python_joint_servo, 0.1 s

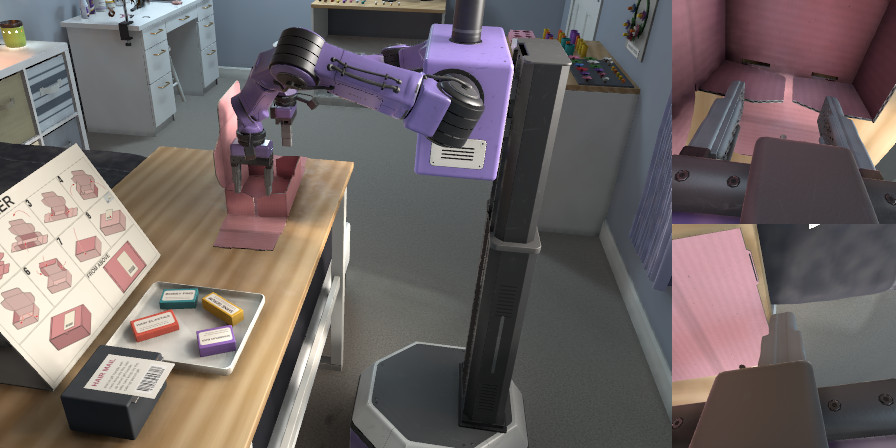R joints 53 56 120 85 -77 -104 53, 539 -365 42, 0 0 -100, 7 -100 0, 0. L joints 112 8 46 84 -42 -64 -10, 521 38 82, 2 0 -100, -100 -8 -2, 66. Torso joints 762. Base. Camera 90 1317 750, 15 -85 -50, -98 -18 1
right.servo_j([0.924, 0.981, 2.096, 1.477, -1.339, -1.822, 0.920])
right.gripper.move(0.000)
left.servo_j([1.951, 0.132, 0.801, 1.467, -0.739, -1.124, -0.171])
left.gripper.move(0.066)
torso.move(0.762)
base.move(0.000, 0.000, 0.000)

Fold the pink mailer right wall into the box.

right.servo_j([0.928, 0.968, 2.095, 1.458, -1.341, -1.824, 0.913])
left.servo_j([1.916, 0.126, 0.801, 1.432, -0.731, -1.130, -0.193])
left.gripper.move(0.068)
